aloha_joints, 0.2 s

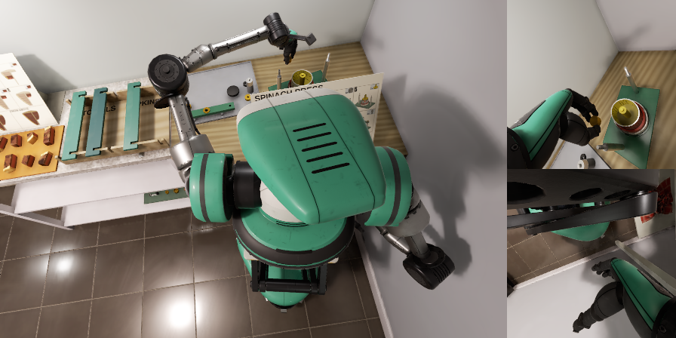R joints -41 34 -21 142 0 -110 1, 37 -255 725, -67 -58 -46, 40 23 -89, 96, tips 15 -12 123, 21 106 124, 4 106 125, -13 107 122, -28 104 102. L joints 124 26 -106 91 85 -61 51, 576 3 1058, 0 1 -100, -95 32 1, 13, tips 16 -32 124, 24 -62 126, 5 -59 125, -10 -43 56, -22 -42 51. Torso joints 234. Base. Camera -177 43 1778, 39 9 -91, 4 -100 -8
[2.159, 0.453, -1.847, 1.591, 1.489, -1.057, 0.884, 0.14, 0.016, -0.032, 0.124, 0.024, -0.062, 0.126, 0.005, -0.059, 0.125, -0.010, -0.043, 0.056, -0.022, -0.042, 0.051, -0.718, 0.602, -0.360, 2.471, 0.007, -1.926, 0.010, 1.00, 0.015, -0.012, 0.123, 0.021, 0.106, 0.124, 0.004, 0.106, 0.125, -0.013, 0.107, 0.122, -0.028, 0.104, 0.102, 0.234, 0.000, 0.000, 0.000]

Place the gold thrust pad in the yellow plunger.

[2.106, 0.335, -1.853, 1.509, 1.464, -1.009, 0.905, 0.00, 0.017, -0.049, 0.119, 0.023, -0.054, 0.123, 0.005, -0.051, 0.121, -0.011, -0.042, 0.056, -0.021, -0.041, 0.051, -0.717, 0.601, -0.360, 2.471, 0.008, -1.927, 0.010, 1.00, 0.015, -0.012, 0.123, 0.021, 0.106, 0.124, 0.004, 0.106, 0.125, -0.013, 0.107, 0.122, -0.028, 0.104, 0.102, 0.234, 0.000, 0.000, 0.000]
